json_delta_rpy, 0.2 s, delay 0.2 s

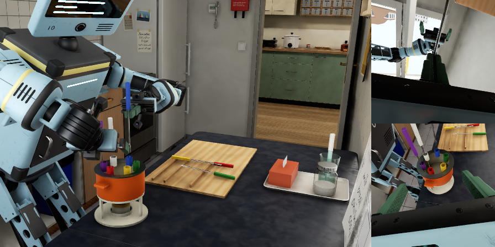R 425 -287 1031, -26 82 -52, 95 30 0, 110. L 380 -66 1068, 18 -98 -7, 98 18 2, 4. Base. Camera 963 -1102 1369, -34 90 -27, 93 36 2

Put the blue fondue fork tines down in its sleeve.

{"left": {"position": {"x": -0.9, "y": 0.7, "z": -11.3}, "rotation": {"roll": 0.1, "pitch": 0.5, "yaw": 0.0}, "grip": 0.00}}
